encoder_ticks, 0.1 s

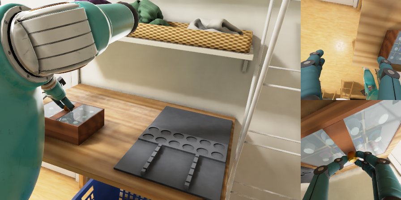R joints 108 24 -105 117 48 -82 62, 425 14 96, 60 -3 -80, 33 92 21, 15, tips 0 -15 145, 12 20 146, -12 16 146. L joints 119 86 -110 111 -75 71 -48, 442 327 209, 0 0 -100, 0 -100 0, 126, tips 0 75 145, 12 -74 147, -12 -74 147. Torso joints 459. Base. Camera -318 -494 498, 90 22 -38, 27 -96 8
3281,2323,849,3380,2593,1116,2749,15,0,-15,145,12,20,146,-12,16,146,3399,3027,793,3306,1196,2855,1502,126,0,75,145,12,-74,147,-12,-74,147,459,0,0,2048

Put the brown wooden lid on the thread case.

3281,2323,849,3383,2595,1115,2750,20,0,-17,145,12,22,146,-12,18,146,3399,3028,793,3307,1196,2855,1502,126,0,75,145,12,-74,147,-12,-74,147,459,0,0,2048
